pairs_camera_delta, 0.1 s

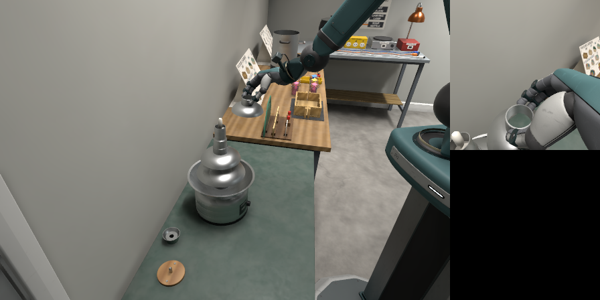R 78 -166 921, -62 72 31, -22 -53 82, 37, tips 15 21 124, 24 73 125, 6 73 125. Base. Camera 785, -1 -84 -55

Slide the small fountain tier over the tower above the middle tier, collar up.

position x=-39 y=-16 z=-33 rotation rx=+0.1 ry=-3.5 rz=-1.7 grip=-14 thumb thumb_x=+2 thumb_y=+28 thumb_z=-8 index index_x=-2 index_y=-14 index_z=-3 middle middle_x=+0 middle_y=-14 middle_z=-4 | base forward=+0 left=+0 turn_left=+0.0
